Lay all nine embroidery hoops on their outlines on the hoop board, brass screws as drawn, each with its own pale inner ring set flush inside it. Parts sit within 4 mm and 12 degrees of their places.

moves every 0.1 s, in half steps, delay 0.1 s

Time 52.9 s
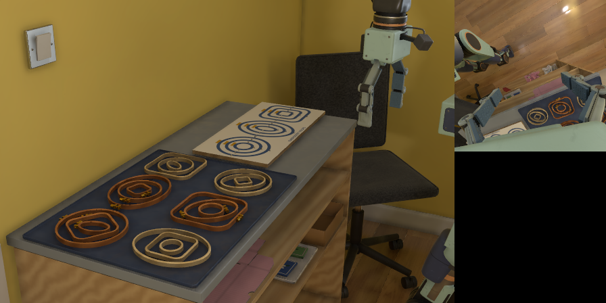C522 R581602547500600500440500420138e629488606

hold
B500501500
B502504502
B504508503
B505513505
B507517506
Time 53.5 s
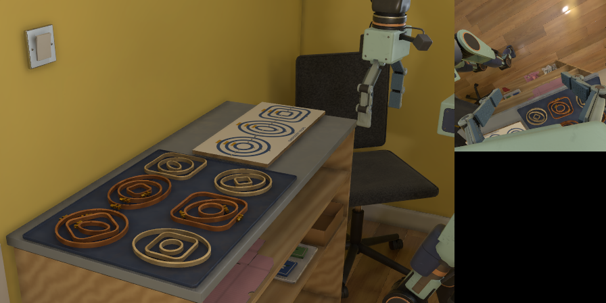C522 R579602545500600500440500420138e626488603

B509521508
B510524509
B511527510
B512530511
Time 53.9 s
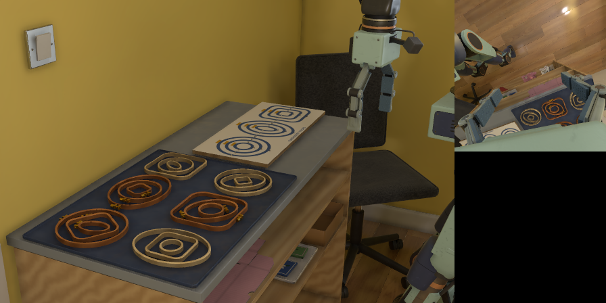C522 R572602537500600500442500418138e617488597

B513532512
B514535513
B515537513
B515538514
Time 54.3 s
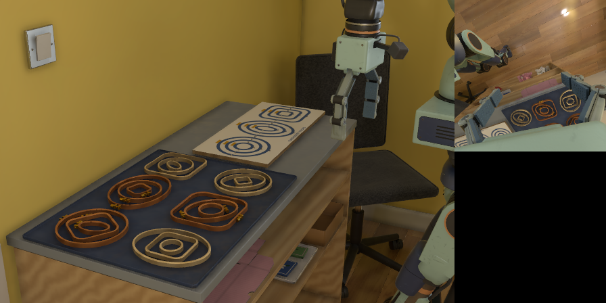C522 R561602526500600500445500416138e604488586

B515538514
B515538514
B515538514
B515538514
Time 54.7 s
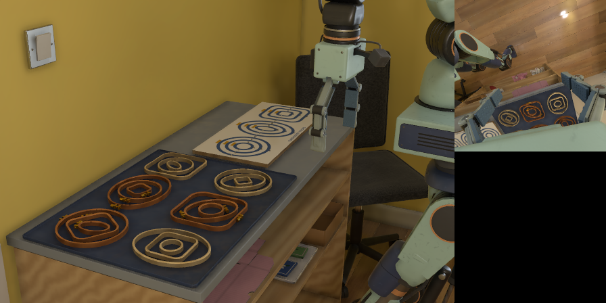C522 R550602512500600500449500414138e589488574

B515536514
B514535513
B513533512
B512530511
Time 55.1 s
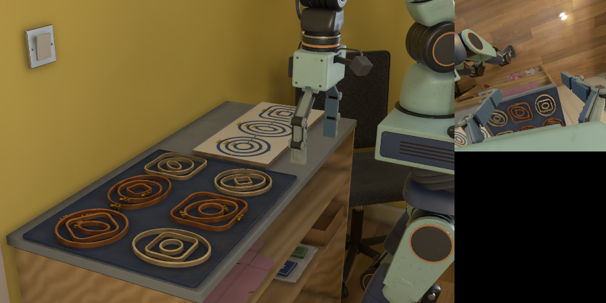C522 R539602498500600500453500412138e576488562

B512527510
B510524509
B509521508
B507517506
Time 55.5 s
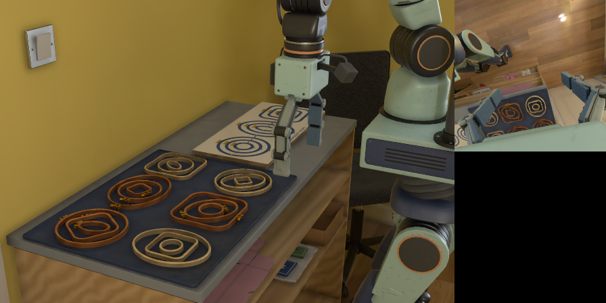C522 R531602488500600500455500411138e568488554

B505513505
B503509503
B502504502
hold
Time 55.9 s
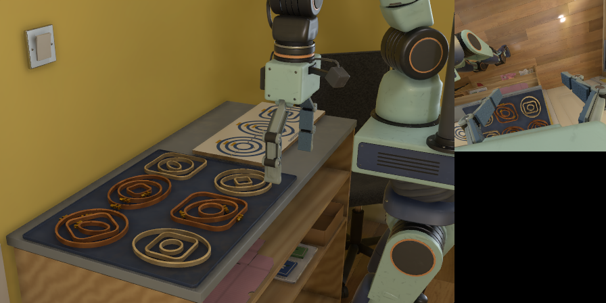C522 R528602483500600500456500410138e564488550

hold
hold
hold
hold
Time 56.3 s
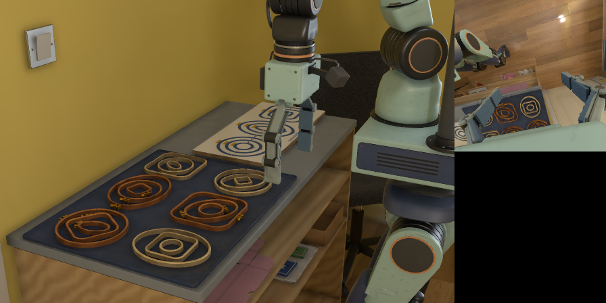C522 R528602483500600500456500410138e564488551

hold
R490504506500496500500
R475512514500494500500
R454520526500488500500
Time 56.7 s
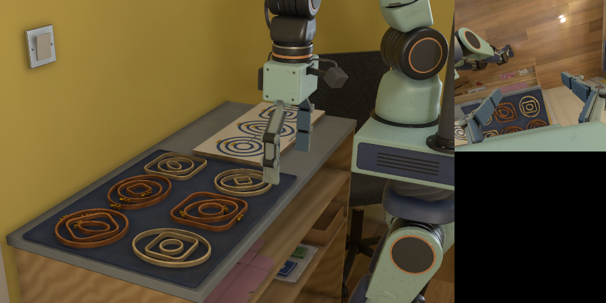C522 R526603485500600500459500409138e563489551

R438528534500482500460
R425534544500478500460
R414538550500476500460
R410540551500476500460
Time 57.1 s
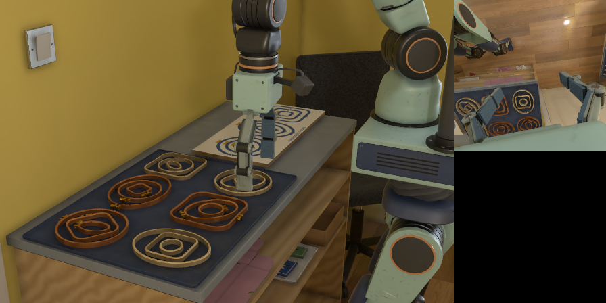C522 R510610493501600500473500404122e553493554

R410540551501476502460
R410540551501476502460
R412540549501476502460e442542528
R412540551501476502460
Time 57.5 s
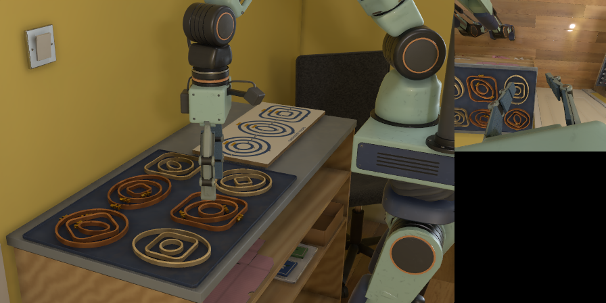C522 R491619504501600500492500400064e540502559

R410540551499476503460
R412538551499476503465
R412540551501476502500
R412540549501474502500
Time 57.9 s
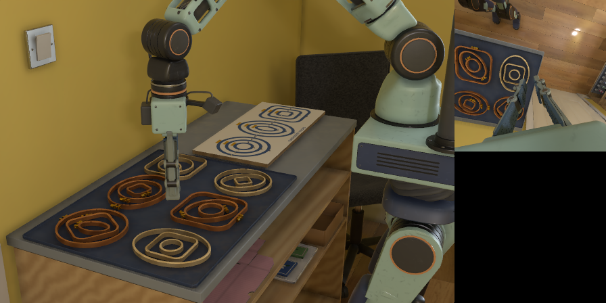C522 R472628515501600500510500401015e529513565

R412540549501474502500
R410540551501476502500
R412540551501476502500e457574521
R413546548501476502500
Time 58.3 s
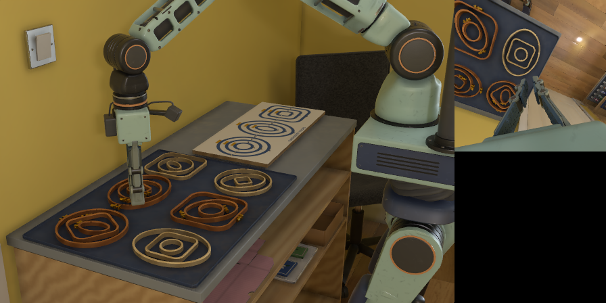C522 R452636526501600500529500404015e518529569

R419552546499478503500
R433562536499482503500
R449566528501486502500
R465564515501490502500
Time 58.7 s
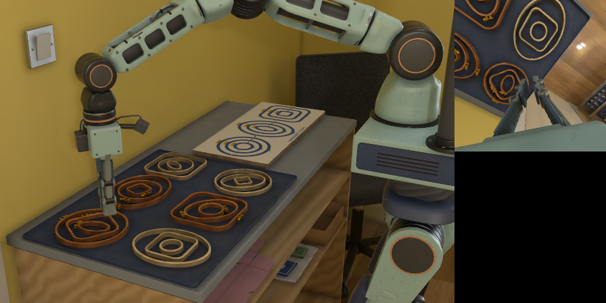C522 R437649535501600500542499409015e511547569

R481556507501494504500
R493542503
R497526499
R497510499
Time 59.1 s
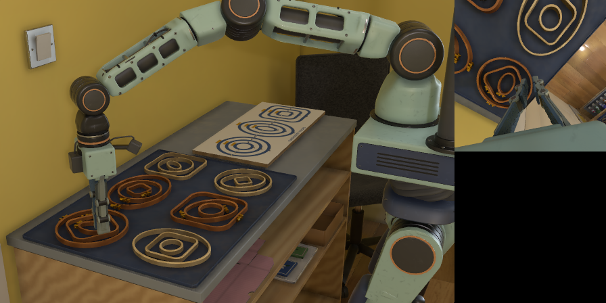C522 R435659536500600500545500410015e509554568

R499502498500500500500
R500500500
hold
hold
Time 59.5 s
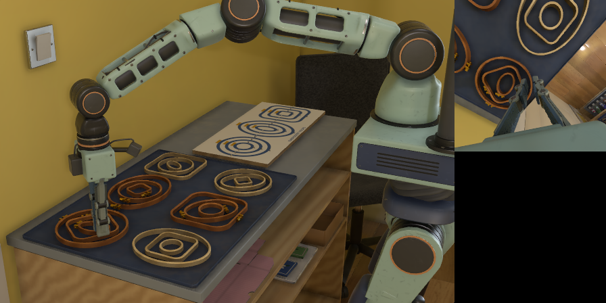C522 R435659536500600500545500411015e509555567

hold
R499506498
R499514498498500501500
R499520498
R498520501
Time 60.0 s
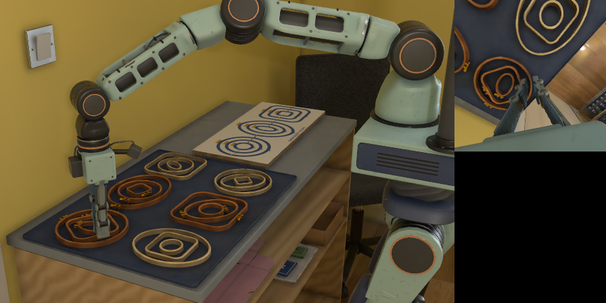C522 R435661535500600500545500410015e509556567

R498518501
R500518500499498498500
R500514500
R500510500
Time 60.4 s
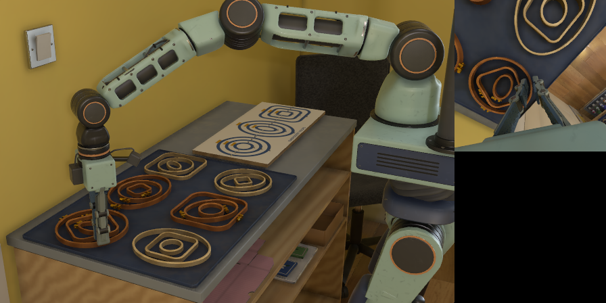C522 R434665535501600499545499411015e508560567

hold
R500502500
hold
R500500500500500500485
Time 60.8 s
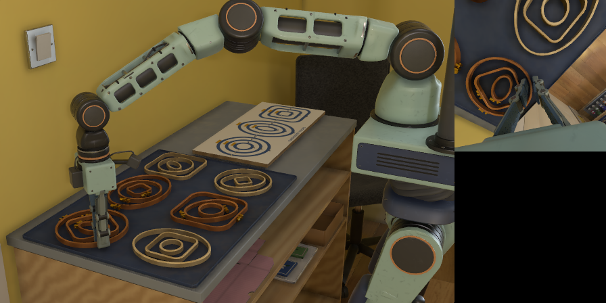C522 R434666535501600499545499411015e508560567

hold
hold
hold
hold
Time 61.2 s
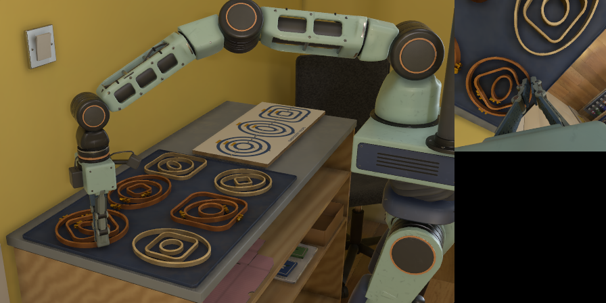C522 R434666535501600499545499411006e508560567

hold
R500486500
R501470502
R509450512
R520440524
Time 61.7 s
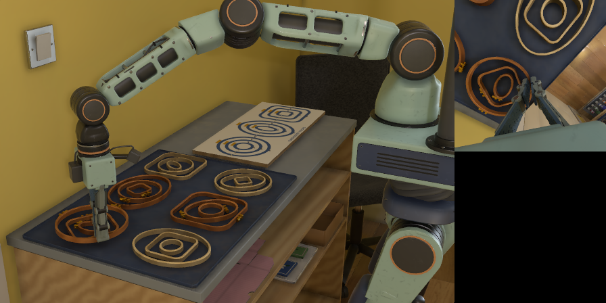C522 R435660536500600499545499411006e509555568

R538446550e523430560
R554464574
R563482585
R566490588
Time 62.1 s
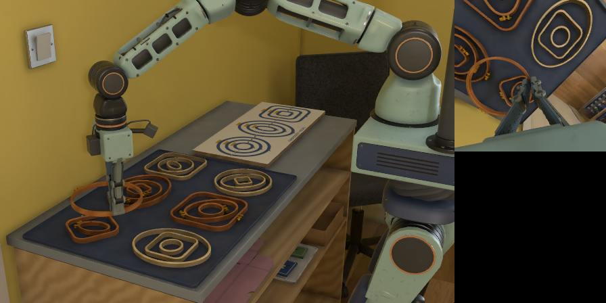C522 R445652550500600499545499411006e516539583

R565496586
R564500589
R564500589e545464562
R566500588e546468559
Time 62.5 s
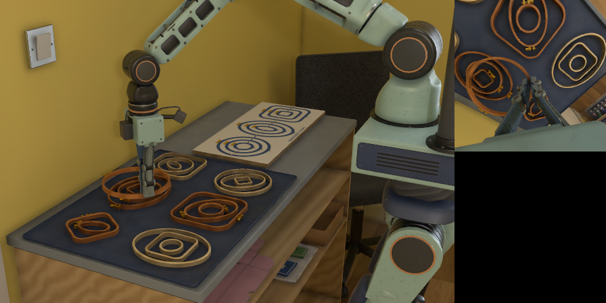C522 R459652570500600499545499411006e525529596

R565500586e548468552
R565500586e549472550
R564500589
R564500589
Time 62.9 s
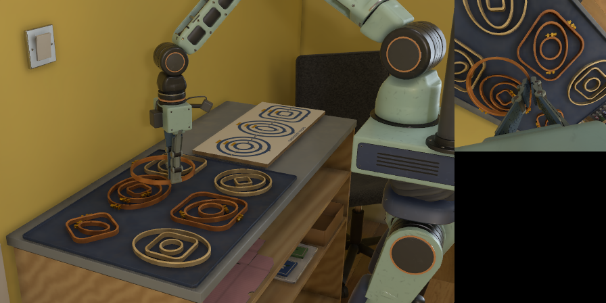C522 R473652589500600499545499411006e536522607

R565500586
R565500586
R566500588
R566500588e557490543
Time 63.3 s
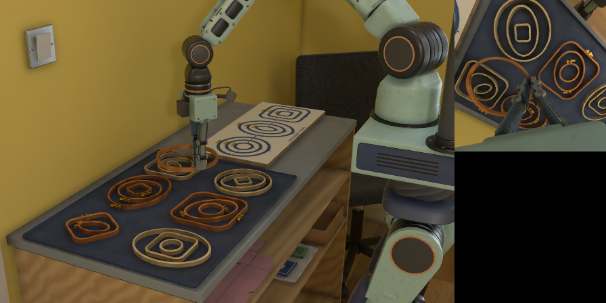C522 R487652608500600499545499411006e548518616

R565500586e557492543
R563500587e557494538
R563500587e558496534
R565500586e557498532
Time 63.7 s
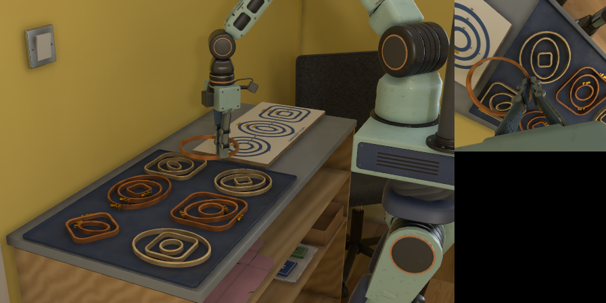C522 R501652627500600499545499411006e561517625

R565498586502502499500e556500530
R563500587
R561504582
R556510575
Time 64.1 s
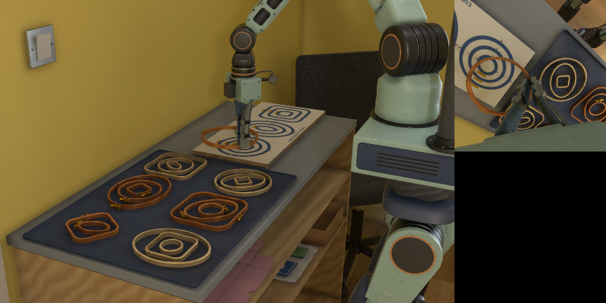C522 R515652645500600499545499411006e573517631

R544516560
R532520545
R520522529
R511520513
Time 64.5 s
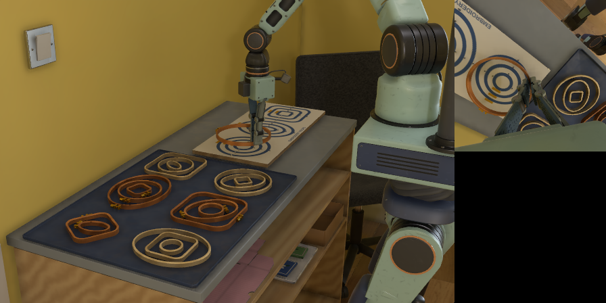C522 R522656656500600499545499411006e578521635

R503512503
hold
hold
R500500500
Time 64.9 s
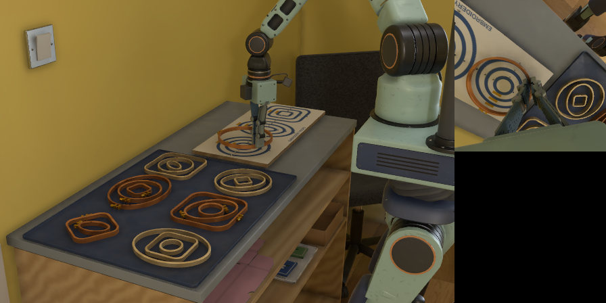C522 R523657656500600500545500410006e577522636

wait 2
R498504501
R494510502
R494512502
R494512500
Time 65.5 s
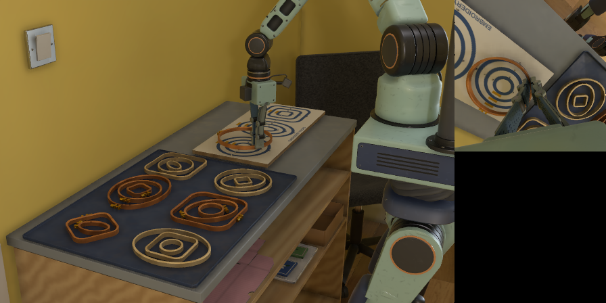C522 R522659656500600500545500410006e576523636

R497514499
R500516500
R500516500
R498512501
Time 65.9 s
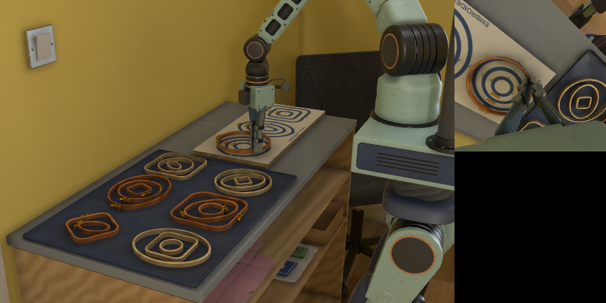C522 R522662656500600500545499410006e575525637

R498506501500502500500
R500502500500502500510
R502500499500500500507
hold
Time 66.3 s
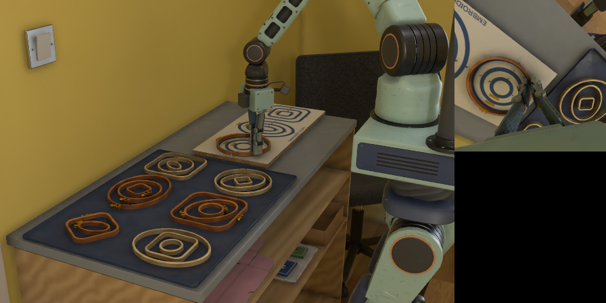C522 R521663656500600500544499410011e574526638

R500500500
hold
hold
R500488500
R499474498
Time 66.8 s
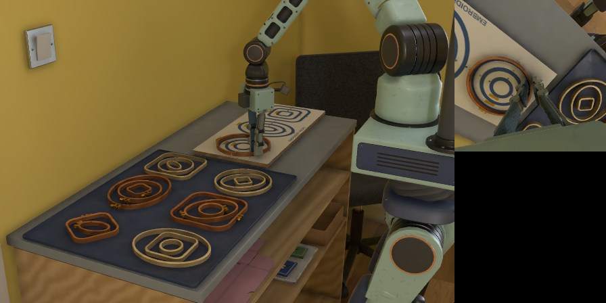C522 R521662656501600500544499410013e575525637

R491460486
R479452467500502500503
R463460441500504500500e486470473
R452474424500504500500e470476471
